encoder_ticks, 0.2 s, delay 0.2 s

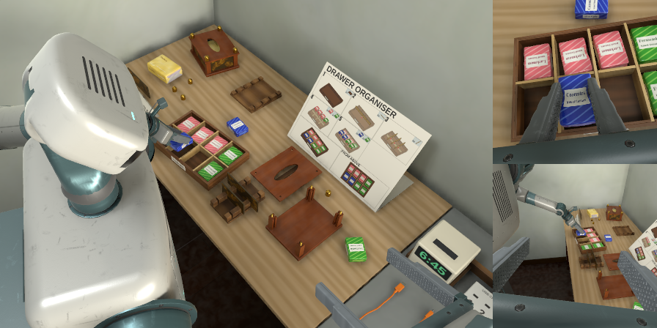R joints 38 45 -7 128 -51 84 -22, 388 -152 581, -22 91 -34, 97 19 -14, 128. L joints -57 36 31 111 29 -33 30, 245 666 80, 55 30 -78, 47 -88 0, 38. Torso joints 936. Base. Camera 134 -376 1205, 20 60 -78, 95 -31 0
2483,2561,1971,3502,1465,3002,1800,128,1404,2461,2398,3305,2382,1673,2392,38,936,0,0,2048

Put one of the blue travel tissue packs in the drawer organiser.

2484,2561,1970,3500,1464,3002,1800,128,1406,2540,2372,3287,2453,1606,2407,37,936,0,0,2048
